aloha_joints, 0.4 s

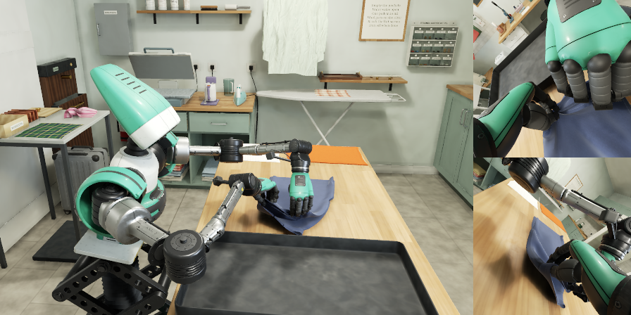R joints 93 41 -77 118 73 -44 9, 476 65 239, 22 27 -94, 32 89 33, 0, tips 15 50 123, 22 62 126, 4 60 126, -13 55 122, -28 56 109. L joints 92 23 -63 70 94 -88 -45, 582 51 218, 0 16 -99, 0 99 16, 0, tips 16 -40 124, 22 -52 126, 5 -51 124, -12 -47 122, -27 -49 110. Torso joints 186. Base. Camera 482 -1138 879, -7 93 -37, 100 8 0
[1.606, 0.407, -1.105, 1.221, 1.635, -1.544, -0.788, 0.00, 0.016, -0.040, 0.124, 0.022, -0.052, 0.126, 0.005, -0.051, 0.124, -0.012, -0.047, 0.122, -0.027, -0.049, 0.110, 1.623, 0.720, -1.349, 2.054, 1.281, -0.768, 0.163, 0.00, 0.015, 0.050, 0.123, 0.022, 0.062, 0.126, 0.004, 0.060, 0.126, -0.013, 0.055, 0.122, -0.028, 0.056, 0.109, 0.186, 0.000, 0.000, 0.000]

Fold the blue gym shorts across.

[1.595, 0.386, -1.109, 1.188, 1.651, -1.581, -0.913, 0.00, 0.020, -0.070, 0.109, 0.019, -0.033, 0.118, 0.005, -0.044, 0.121, -0.012, -0.047, 0.122, -0.027, -0.048, 0.110, 1.529, 0.788, -1.328, 2.171, 0.980, -0.660, 0.342, 0.00, 0.019, 0.078, 0.108, 0.020, 0.043, 0.119, 0.005, 0.050, 0.121, -0.013, 0.054, 0.122, -0.028, 0.056, 0.109, 0.186, 0.000, 0.000, 0.000]
